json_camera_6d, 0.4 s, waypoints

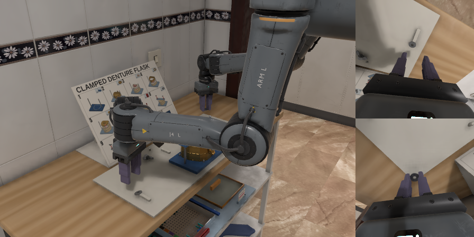R 125 -50 1410, 0 90 45, -93 16 -33, 21. L -138 163 916, -4 89 45, -45 38 -81, 42. Base. Camera 633, -1 -90 -44
{"right": {"position": [0.125, -0.050, 1.410], "rotation": [0.365, 0.414, -0.834, -0.931, 0.165, -0.325], "gripper": 0.021}, "left": {"position": [-0.138, 0.163, 0.916], "rotation": [0.892, 0.232, -0.388, -0.450, 0.383, -0.807], "gripper": 0.042}, "base": [0.000, 0.000, 0.000]}

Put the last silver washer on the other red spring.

{"right": {"position": [0.120, -0.049, 1.283], "rotation": [0.373, 0.405, -0.834, -0.928, 0.176, -0.330], "gripper": 0.000}, "left": {"position": [-0.123, 0.193, 0.936], "rotation": [0.614, 0.027, -0.789, -0.765, 0.268, -0.586], "gripper": 0.042}, "base": [0.000, 0.000, 0.000]}
